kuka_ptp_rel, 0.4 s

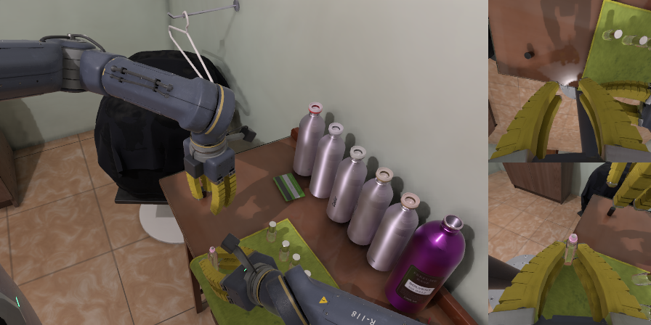R joints 66 38 -119 113 -138 5 -174, 391 4 47, 0 84 -55, 100 0 0, 13. L joints 60 28 -79 116 106 -121 123, 465 82 122, 0 0 -100, -2 -100 0, 33. Camera 127 -319 756, 52 48 -71, 69 -72 2

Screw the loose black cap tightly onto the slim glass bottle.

R: GRIP(3.3)
L: PTP_REL {A1 -4.01, A2 5.70, A3 6.29, A4 -7.33, A5 -3.49, A6 3.00, A7 -16.10}
L: GRIP(32.0)
